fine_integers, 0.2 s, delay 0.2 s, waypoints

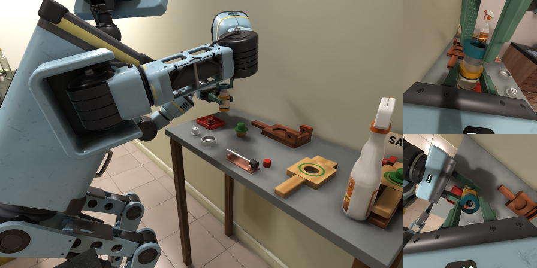R 546 19 152, 0 0 -100, 82 -57 0, 42. L 546 14 91, 14 -97 -19, -99 -14 -1, 43. Base. Camera 61 -754 366, 40 82 -42, 89 -46 -4
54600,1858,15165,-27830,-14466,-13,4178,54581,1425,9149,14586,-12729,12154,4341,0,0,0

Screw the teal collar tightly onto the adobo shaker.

54553,1920,14825,-27825,-14469,-20,3210,54531,1479,9202,14583,-12725,12167,3400,-5,-27,6
